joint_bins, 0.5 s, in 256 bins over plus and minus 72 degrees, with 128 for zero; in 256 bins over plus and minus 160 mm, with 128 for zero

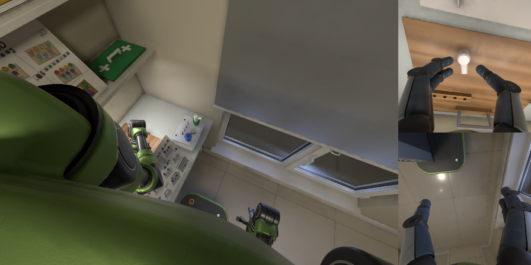R joints -1 -38 112 0 -108 1, 152 -219 118, 11 0 -99, 99 0 11, 126, tips 0 -75 146, 12 74 147, -12 74 147. L joints 49 2 76 -29 -107 -47, 259 505 95, 0 0 -100, -100 -6 0, 42, tips 0 30 145, 12 -29 147, -12 -29 146. Torso joints 834. Base. Head 25 62. Camera 89 28 1041, 43 20 -88, 42 -91 0

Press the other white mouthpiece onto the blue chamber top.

128 128 128 128 128 128 255 128 128 128 128 128 128 128 128 128 128 128 127 128 128 128 85 128 128 128 128 128 128 128 128 128 128 128 128 128 128 128
